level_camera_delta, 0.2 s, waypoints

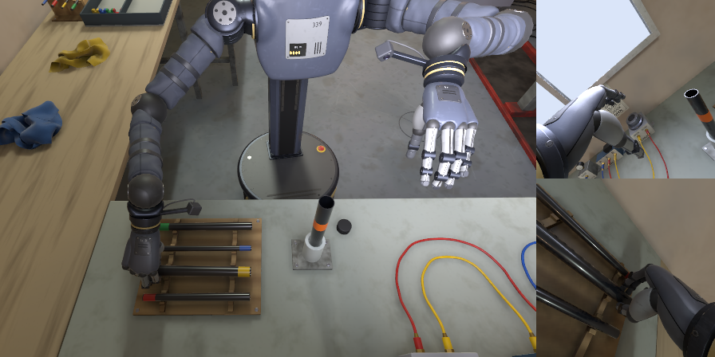R -282 732 233, -18 98 0, 0 0 -100, 20, tips 15 29 124, 24 64 125, 6 64 125, -10 41 59, -20 38 54. L 254 420 313, -9 87 -49, 16 50 85, 96, tips 15 12 123, 21 -106 124, 4 -106 125, -13 -107 122, -28 -104 102. Base. Camera 1530, -1 83 56, 100 1 0

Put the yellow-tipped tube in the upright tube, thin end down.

R500492500500500500485t502525491i498485495m499486494r500500500l501500500 L500500500
